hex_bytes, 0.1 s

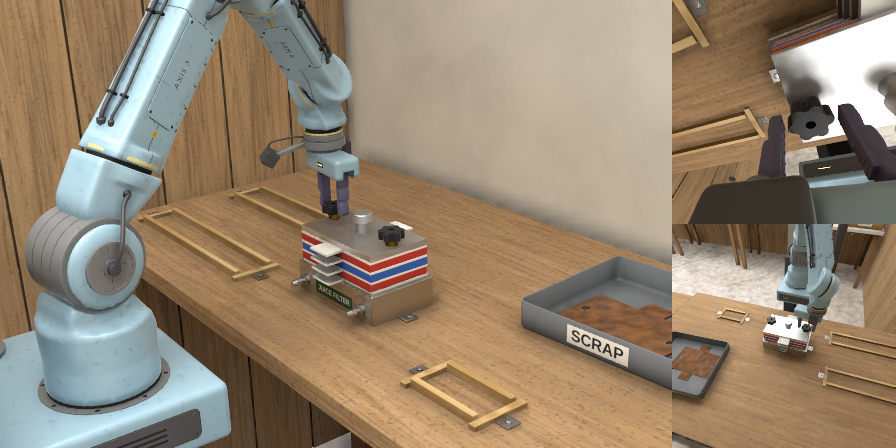R -39 495 1452, 0 100 0, 49 0 -87, 47. Base. Camera 634, -2 35 94, 100 5 0

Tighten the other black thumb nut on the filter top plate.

7C18048008017FF544585800800800
